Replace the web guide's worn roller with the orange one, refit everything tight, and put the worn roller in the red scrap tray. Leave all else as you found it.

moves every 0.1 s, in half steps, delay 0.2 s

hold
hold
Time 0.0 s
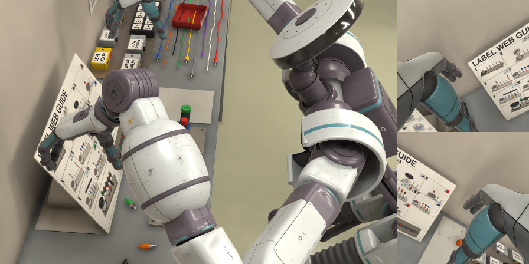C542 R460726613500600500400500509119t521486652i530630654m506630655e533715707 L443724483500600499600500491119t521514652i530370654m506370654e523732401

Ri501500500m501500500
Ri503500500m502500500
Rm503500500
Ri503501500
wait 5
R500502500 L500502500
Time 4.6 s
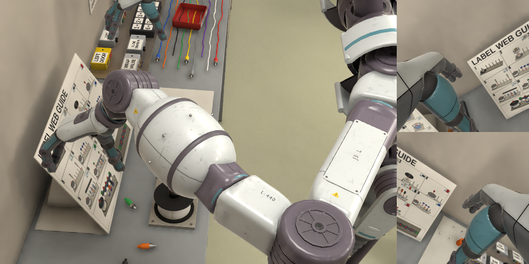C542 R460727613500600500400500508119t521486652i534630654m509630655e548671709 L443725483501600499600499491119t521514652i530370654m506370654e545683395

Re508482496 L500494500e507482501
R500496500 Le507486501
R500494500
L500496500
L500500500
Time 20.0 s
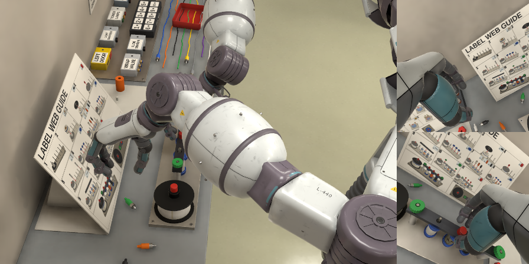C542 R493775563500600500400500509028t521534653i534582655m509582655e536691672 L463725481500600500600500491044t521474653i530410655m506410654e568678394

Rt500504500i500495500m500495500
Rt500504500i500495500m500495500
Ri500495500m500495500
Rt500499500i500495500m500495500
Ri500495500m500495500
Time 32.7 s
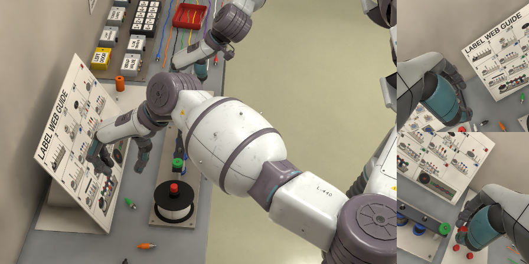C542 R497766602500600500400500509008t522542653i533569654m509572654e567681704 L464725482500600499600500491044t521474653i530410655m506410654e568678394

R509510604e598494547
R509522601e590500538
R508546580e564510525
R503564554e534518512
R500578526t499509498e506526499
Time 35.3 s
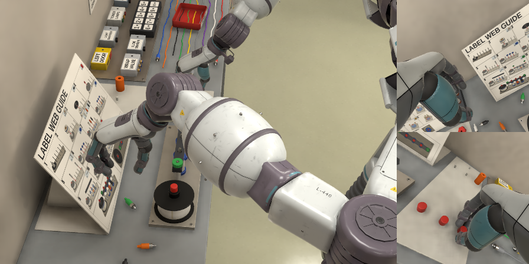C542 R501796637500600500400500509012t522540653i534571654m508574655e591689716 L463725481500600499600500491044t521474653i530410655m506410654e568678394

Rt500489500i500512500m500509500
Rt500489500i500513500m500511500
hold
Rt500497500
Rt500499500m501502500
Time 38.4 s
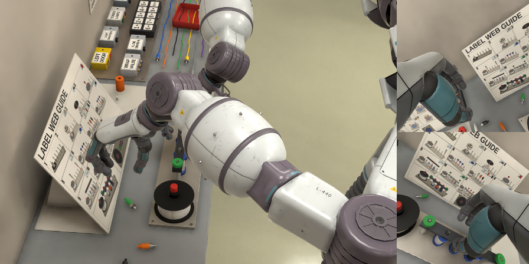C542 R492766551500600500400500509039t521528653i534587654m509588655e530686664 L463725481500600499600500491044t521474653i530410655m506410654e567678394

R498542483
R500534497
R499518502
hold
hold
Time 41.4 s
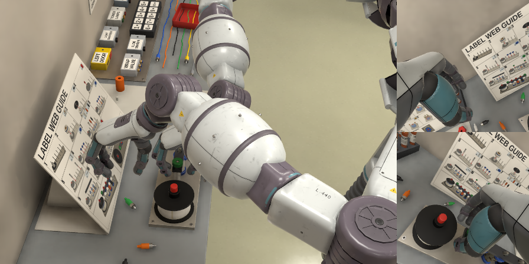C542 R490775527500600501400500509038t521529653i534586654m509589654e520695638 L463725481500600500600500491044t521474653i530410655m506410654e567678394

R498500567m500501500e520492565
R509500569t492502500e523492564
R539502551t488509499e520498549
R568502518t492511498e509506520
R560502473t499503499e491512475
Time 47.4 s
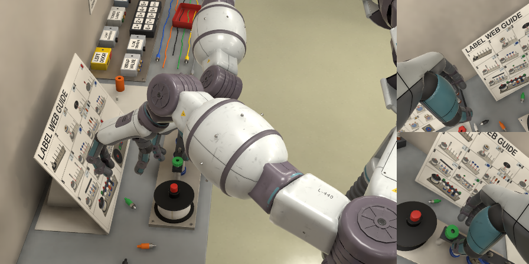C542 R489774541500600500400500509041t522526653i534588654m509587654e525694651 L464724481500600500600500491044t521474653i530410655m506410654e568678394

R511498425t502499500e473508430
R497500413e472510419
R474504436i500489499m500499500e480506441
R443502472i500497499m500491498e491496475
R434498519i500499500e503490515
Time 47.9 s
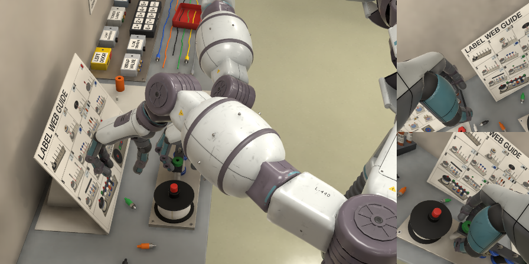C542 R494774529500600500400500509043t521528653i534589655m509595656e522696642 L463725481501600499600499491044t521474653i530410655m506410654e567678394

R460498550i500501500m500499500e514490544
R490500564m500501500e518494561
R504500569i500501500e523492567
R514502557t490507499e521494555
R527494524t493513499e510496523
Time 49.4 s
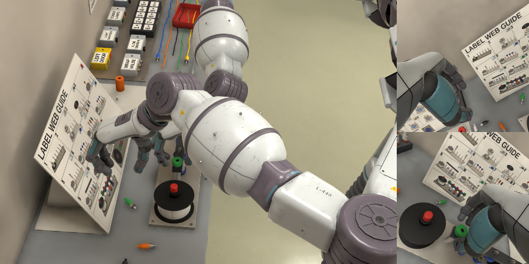C542 R491773535500600500400500509039t522529653i534588654m509588654e523695646 L463725482500600499600500491044t521474653i530410655m506410654e567678394

Rt500501500i500499500m500499500
Rt500504500i500496500m500496500
hold
Rt500503500i500496500m500496500
Rt500503500i500496500m500496500
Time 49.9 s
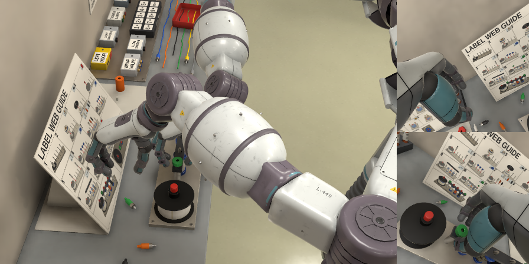C542 R491773535500600500400500509034t522531653i534585654m509586654e523695646 L463725481500600499600500491044t521474653i530410655m506410654e568678394

Rt500503500i500496500m500496500
Rt500503500i500496500m500496500
Rt500503500i500496500m500496500
Rt500499500i500496500m500496500
Ri500496500m500496500
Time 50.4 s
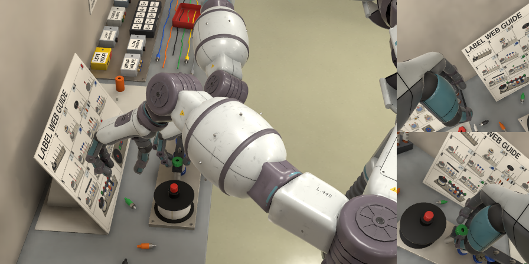C542 R491773535500600500400500509025t522535653i534579654m509580654e523695646 L463725481500600500600500491044t521474653i530410655m506410654e568678394

Ri500495500m500501500
Ri499500500m501500500
Rt500509498i499497499m500496498
Rt501517496i499494498m499492497
Rt501514497
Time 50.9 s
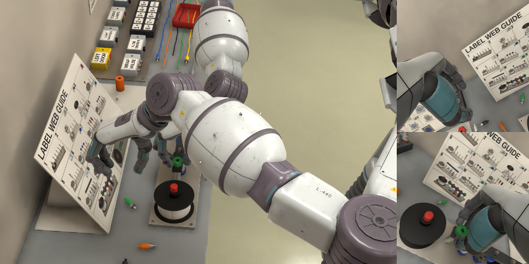C542 R491773535500600500400500509023t522533653i534576655m509578654e523695646 L463725481500600499600500491044t521474653i530410655m506410654e567678394

Rt501515496i499493497
hold
Rt501515496i499492497m500492497
Ri499492498
hold
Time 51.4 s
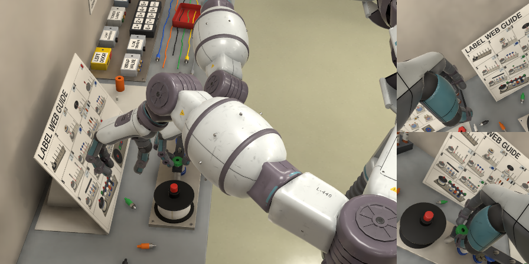C542 R491773535500600500400500509019t522536653i534576654m508576654e523695646 L463725481500600499600500491044t521474653i530410655m506410654e567678394

hold
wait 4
R500498500
R500496500
R500496500
R500496500
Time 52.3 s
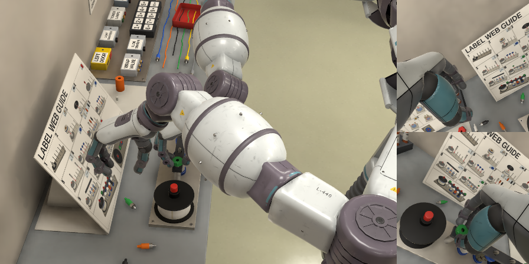C542 R491773535500600500400500509019t522536653i534575654m509576654e523695646 L463725481500600499600500491044t521474653i530410655m506410654e567678394

R500494500
R500490500
R499474507
R498458522
R495464557e519470556
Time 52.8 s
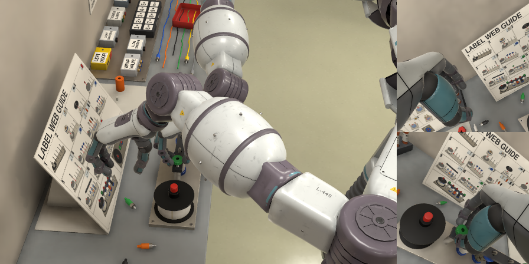C542 R491772535500600500400500509019t522536653i534575654m509576654e523694646 L463725481500600499600500491044t521474653i530410655m506410654e567678394

R494486592e536476587
R492500613t501516496i498492497e550484604
R489500617t500515496e559486606
R489500617t501517495i498491497m500492497e565484602
R491502615t501520494i498490497m500491496e567486599
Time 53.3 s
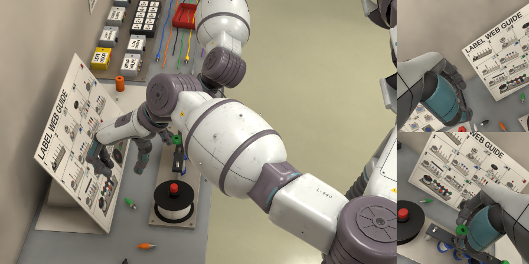C542 R489766551500600500400500509019t522536653i534575654m509576654e529688662 L463725481500600500600500491044t521474653i530410655m506410654e568678394

R491502615t502522494i498489497m499490496e572486596
R489500614e576486591
R488496615e579484583
R491502615m500489496e582486577
R491500615e584488574
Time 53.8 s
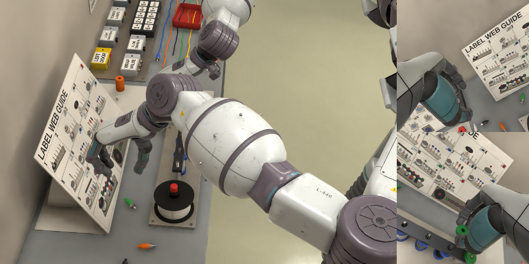C542 R487766581500600500400500509019t521537653i533575655m508576654e547685687 L463725481500600500600500491044t521474653i530410655m506410654e568678394

R491500615e586486568
R491502615e584490561
R488498615e585488554
R489504614e581492549
R490512609497500500500e576498540
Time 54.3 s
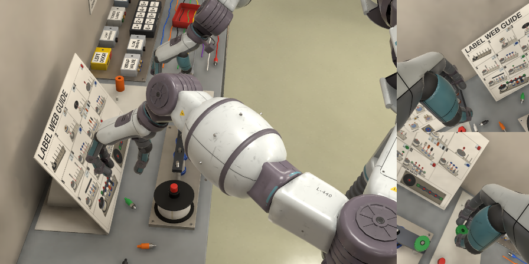C542 R484766611500600501400500508019t521537653i533575655m509576654e569681705 L463725481500600500600500491044t521474653i530410655m506410654e568678394

R492538591e554506528
R495558567
R496578538
R496588518502502501500
R498590503t501519494i499490496m499490496e482534488
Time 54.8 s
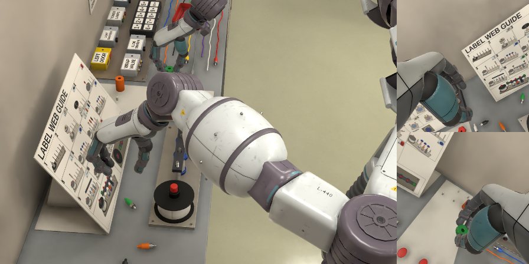C542 R482773636500600499400500508019t521537653i533575655m509576654e585682714 L464725482500600499600500491044t521474653i530410655m506410654e568678394

R500582500t502521494i498489496m499489496e482530488
R500560500i498489496
R501542498t502522493
R500518500t501519494i499490497m500491496
R500506500t501515496i499492498m500493497
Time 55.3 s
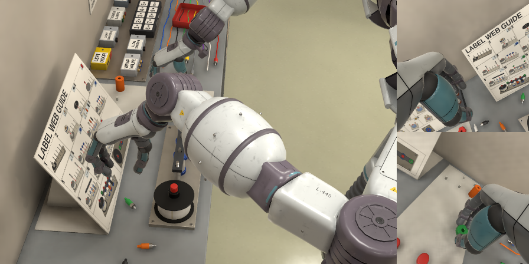C542 R482794638500600500400500509019t521537653i533575654m509576654e581690712 L463725481500600499600500491044t521474653i530410655m506410654e567678394

Rt501516496
Ri498492497
Rt501513497i499493498m500494498
Rt500505499i500498499m500498499
Rt500500499i500501500m500501500
Rt500499500i500501500
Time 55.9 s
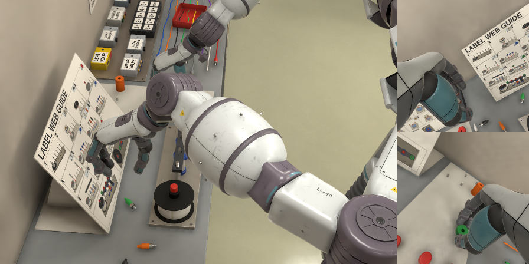C542 R482796638500600500400500509019t521536653i534575654m509576654e581691711 L463725481500600500600500491044t521474653i530410655m506410654e567678394

Ri500501500m500501500
Rt500499500i500501500m500501500
Rt500498500i500503500m500503500
Rt500493500i500509500m500509500
Rt500490500i500510500m500510500
Rt501490500m500507500
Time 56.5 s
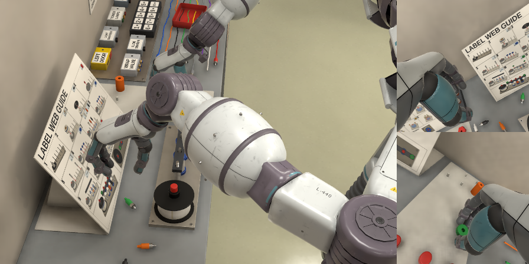C542 R482796638500600500400500509024t521534653i534578655m509579655e581691711 L463725481500600499600500491044t521474653i530410655m506410654e567678394

Rt501493500
Rt500499500
R500496500t500504500
R500474500t500505500
R500448500t500504500
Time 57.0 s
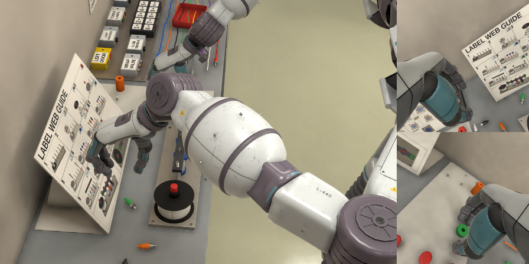C542 R482796638500600500400500509045t522523653i534587655m509588654e581691711 L463725481500600499600500491044t521474653i530410655m506410654e567678394

R501424496e513464510
R506414489
R509412479
R514420463
R522434436e481478492
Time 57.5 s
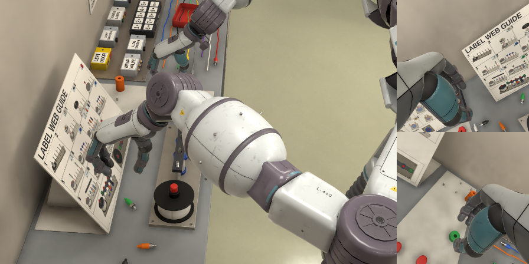C542 R482782637499600500400499509040t522528653i534588655m509588654e584685713 L463725482500600500600500491044t521474653i530410655m506410654e568678394

R529450416501498498500e464482484
R535472400e449494475
R538488395e440504470
R539498393e431510461
R538504397e430514457
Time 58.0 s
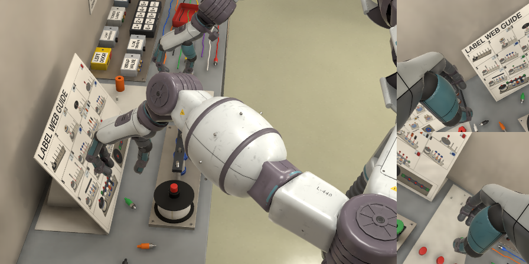C542 R488766621499600500400499509040t522528653i534588655m509588654e579681711 L464725482500600499600500491044t521474653i530410655m506410654e568678394

R528520423e444520461
R519540454e463526473
R506542482e481522485
R502534497
R499516502
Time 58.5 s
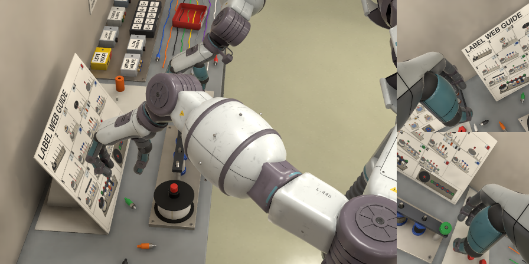C542 R496770598500600500400500509040t522528653i534588655m509588654e564685701 L463725481500600500600500491044t521474653i530410655m506410654e567678394

hold
R501500498
hold
R503500500
R519500502
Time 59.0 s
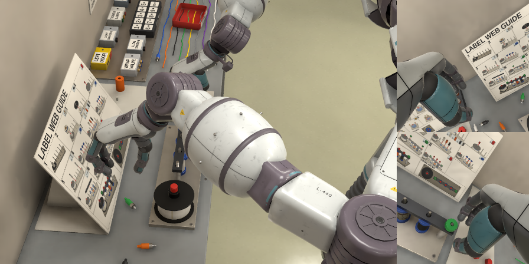C542 R497774598500600500400500509040t522528653i534588655m509588654e563688700 L463725482500600499600500491044t521474653i530410655m506410654e567678394

R534500499
R530500472
R515500443e453510463
R501502419i500494499e432510444
R489502417i500486499e435510441
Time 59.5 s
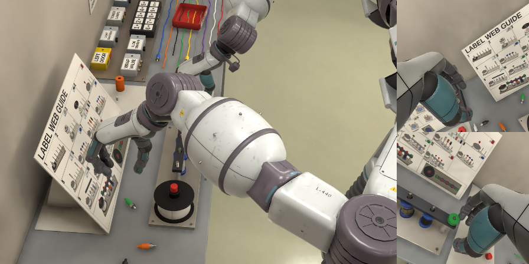C542 R501774597499600500400499509042t522528653i533593655m509588654e563689701 L463725482500600499600500491044t521474653i530410655m506410654e567678394

R460502448i499488498m501494499e454502458
R432500492i500498500m501490498e478492480
R443498537i500502500m500497499e510488513
R476498560e538488535
R501502570m500501500e552492547
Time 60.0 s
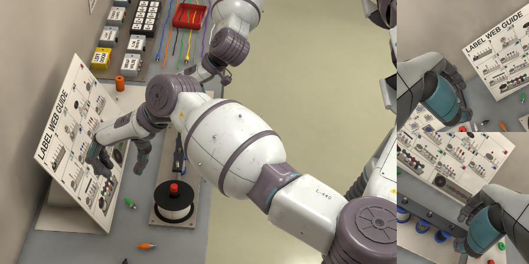C542 R493775584500600501400500509038t522528653i533584654m509588654e551690690 L463725481500600500600500491044t521474653i530410655m506410654e568678394

R512500568t493502500e557490548
R543504552t488509499e554498545
R569502519t492511498e539504531
R561504474t499503499e498512499
R524498440t501500500e459512465
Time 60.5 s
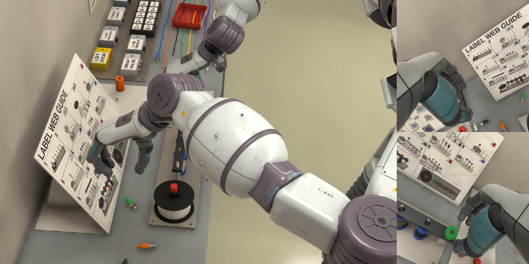C542 R494774598500600500400500509041t522526653i533587654m509588654e562687700 L464724481500600500600500491044t521474653i530410655m506410654e568678394

R500500416e434512445
R489502414t501499501i501488499e432512441
R460502448i500489499e452504457
R432498492t501500500i500498500m500490498e479494481
R441494535i500501500m500497500e511486512
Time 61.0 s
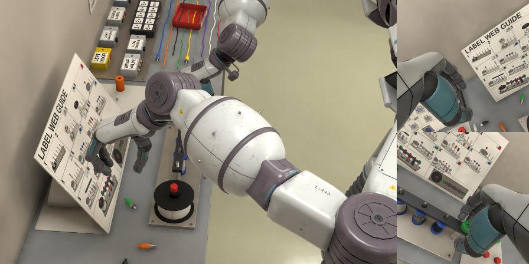C542 R499774586500600500400500510043t520528653i533589655m509596656e554690693 L463725482501600499600499491044t521474653i530410655m506410654e567678394

R477498558e537488534
R502502568m500501500e551492548
R514502570t493502500i500501500m500501500e556492549
R541504551t488508499e554498545
R568502518t492510498e540504529
